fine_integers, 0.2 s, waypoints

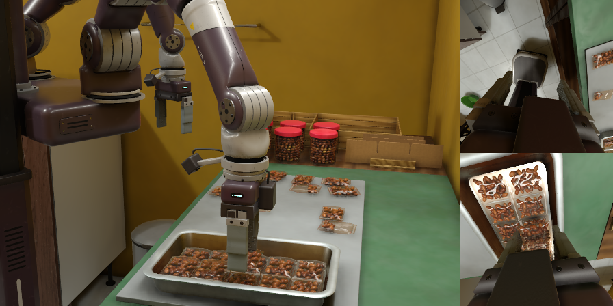R -18 -644 871, -2 -1 -100, -85 -52 2, 65. L 348 -32 919, 0 0 -100, 0 -100 0, 94. Base. Camera -606 -1205 1248, 68 68 -26, 71 -70 1
-1789,-64363,87093,27223,-15293,-207,6483,34844,-3158,91917,-31395,2,17,9400,0,0,0

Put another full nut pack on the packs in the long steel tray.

-1771,-64313,86592,27226,-15293,-206,5589,34899,-3135,91915,-31406,1,15,9400,-17,-69,9
